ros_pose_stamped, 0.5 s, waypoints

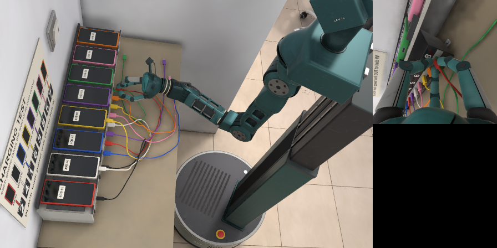R 578 62 69, 85 37 -36, -34 -14 -93, 11, tips 0 -12 151, 13 7 152, -13 7 152. Base. Camera 205 733 1228, 7 -49 -87, -89 -41 17
pose: {position: {x: 0.5777, y: 0.0619, z: 0.0695}, orientation: {x: -0.690, y: 0.454, z: -0.309, w: 0.471}}
gripper: {position: 0.0115}
thumb: {thumb_x: 0.0000, thumb_y: -0.0124, thumb_z: 0.1513}
index: {index_x: 0.0128, index_y: 0.0074, index_z: 0.1523}
middle: {middle_x: -0.0129, middle_y: 0.0075, middle_z: 0.1525}
base: {forward: 0.0000, left: 0.0000, turn_left: 0.000}

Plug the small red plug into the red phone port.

pose: {position: {x: 0.5777, y: 0.0619, z: 0.0695}, orientation: {x: -0.689, y: 0.458, z: -0.310, w: 0.469}}
gripper: {position: 0.0000}
thumb: {thumb_x: 0.0000, thumb_y: -0.0034, thumb_z: 0.1463}
index: {index_x: -0.0022, index_y: -0.0016, index_z: 0.1433}
middle: {middle_x: 0.0021, middle_y: -0.0015, middle_z: 0.1435}
base: {forward: 0.0002, left: 0.0000, turn_left: 0.001}
